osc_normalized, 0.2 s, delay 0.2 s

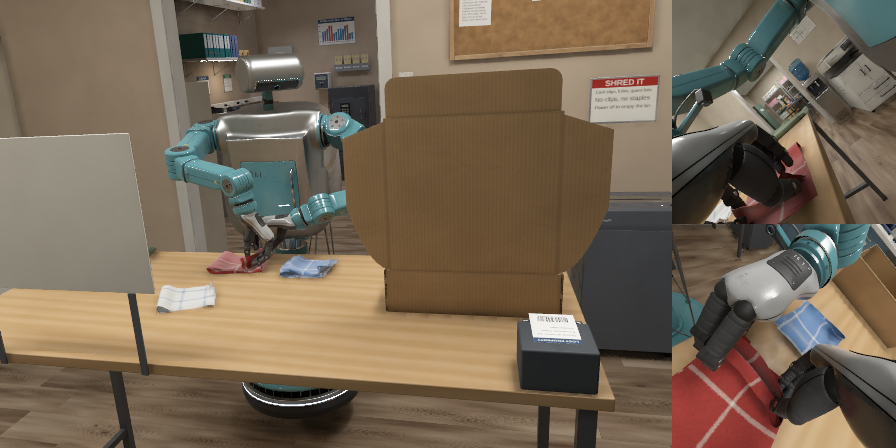R 502 74 34, 7 -40 -91, -10 91 -41, 7, tips 15 36 124, 21 57 125, 4 58 125. L 398 63 32, 9 -49 -87, -15 85 -50, 19, tips 15 -30 124, 21 -64 125, 4 -64 125. Base. Camera 1883 725 536, -93 -27 -27, -26 96 -7

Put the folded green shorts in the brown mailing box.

[-0.009, 0.062, 0.006, 0.000, 0.000, 0.000, 0.47, 0.000, 0.000, 0.000, 0.000, 0.000, 0.000, 0.000, 0.000, 0.000, -0.009, 0.063, 0.006, 0.000, 0.000, 0.000, 0.46, 0.000, 0.000, 0.000, 0.000, 0.000, 0.000, 0.000, 0.000, 0.000, 0.000, 0.000, 0.000]
